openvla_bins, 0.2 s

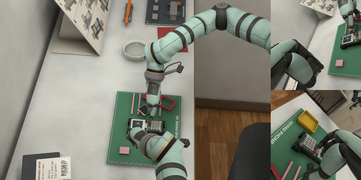R 60 73 1442, -1 66 75, -22 73 -64, 26, tips 13 13 91, 13 66 92, 5 36 62. L 4 161 1246, -14 52 84, 60 72 -35, 0, tips 18 -36 68, 15 -37 103, 5 -37 63. Base. Camera 1185, 1 -66 -75

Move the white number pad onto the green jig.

128 140 118 128 120 118 68 128 130 128 128 127 127 128 128 128 128 128 128 128 128 128 0 128 128 128 128 128 128 128 128 128 128 128 128
